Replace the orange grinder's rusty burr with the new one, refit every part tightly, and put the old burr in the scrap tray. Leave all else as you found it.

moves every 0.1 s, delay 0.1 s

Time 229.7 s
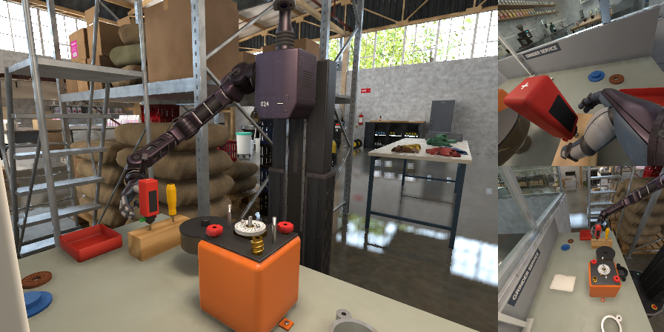C510 R424572444573555459440523423066t512500604i520577605m505579605r492534555l482532550e439513530

R512507491t500504500i500495500m500495500
R506502497t500505500m500493500
R503500501t500504500i500495500m500495500
R502499502t500506500i500495500m500501500
R502499502t500501500i500499500m500499500
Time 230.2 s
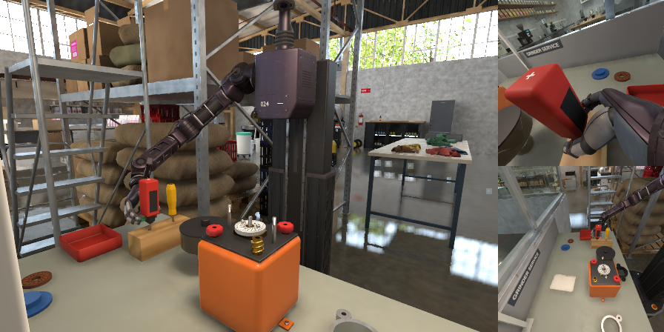C510 R428574441572556459440523424055t513506605i520573605m505575606r492534555l482532550e441516528

R503499502t500504500i500497500m500496499r500500499l500501499
R503500502t500508500i499494500m500493499r500500497l501500498
Rt501509499i499493500m500493499l501500498
Rt501510499i499491500m500491500l501500498
Rt500510498i500492499m500492499r500500498l501500498
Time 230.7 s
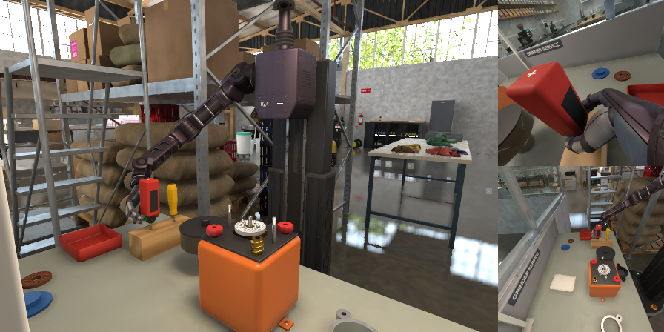C510 R428574442573556459440523423043t513514604i520568605m505570605r492534553l483533548e441516529

Rt500509498i500492499m500491499r500500498l500500498
Rr500500498l500500498
R501499500t501509499i499495500
Rt501504500i500499500m500498500
Rt501500500i500501500m500501500r500500501l500500501
Rt500498500i500504500m500504500
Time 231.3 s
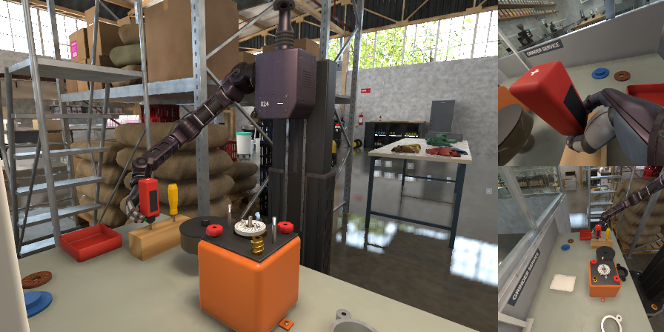C510 R428574442572556459440523423039t512514604i520564605m505568605r492533550l482533546e441516529

Rt500496500i500505500m500505500
Rt500486500i500514500m500513500r500500502l500500501
Rt500488500i500512500m500508500l500500501
Rt500491500i500507500m500504500r500500502l500500501
Ri500502500r500500502l500500501
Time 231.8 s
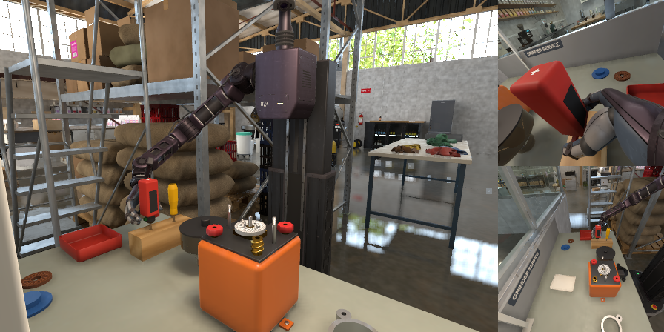C510 R428574442573556459440523423064t512502604i520578605m505579605r492533553l482533548e441516529

Rl500500501
Rl500500501
Rr500500501l501500501
Rl501500501
hold
Rl500500501
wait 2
R490492507
R479483515500500501500
R472476520499498502500
